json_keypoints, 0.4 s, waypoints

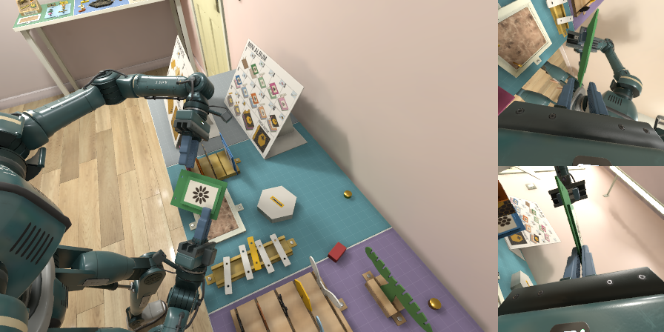R 443 -65 159, 59 58 56, -39 -40 83, 5. L 441 67 213, -50 -71 -49, -37 -34 87, 26. Base. Camera 434 -433 711, 22 62 -75, 91 -40 -7
{"right": {"points": [372.3, -134.9, 91.7, 448.1, -60.3, 148.6, 438.1, -70.5, 169.6]}, "left": {"points": [500.6, 152.5, 272.0, 432.4, 58.9, 233.0, 449.4, 74.6, 193.0]}, "base": [0.0, 0.0, 0.000]}

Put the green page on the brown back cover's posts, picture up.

{"right": {"points": [365.7, -130.2, 90.0, 447.7, -58.7, 142.1, 438.1, -67.6, 163.5]}, "left": {"points": [505.7, 161.9, 278.0, 438.2, 67.8, 238.9, 455.1, 83.6, 198.9]}, "base": [0.5, 0.1, 0.000]}
